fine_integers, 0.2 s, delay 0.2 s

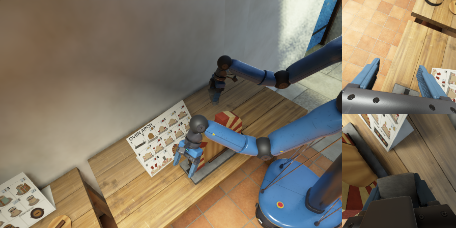R 647 46 306, 21 19 -96, 67 -74 0, 59. L 562 546 350, 12 55 -83, 98 -21 0, 78. Base. Camera 265 864 1194, 45 -50 -74, -84 -52 -16
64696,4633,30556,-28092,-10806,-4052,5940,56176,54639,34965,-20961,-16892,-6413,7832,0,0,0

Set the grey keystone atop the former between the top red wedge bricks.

64260,5612,31644,-27937,-10873,-4148,4231,56186,54674,35125,-20956,-16893,-6434,7832,18,-2,1
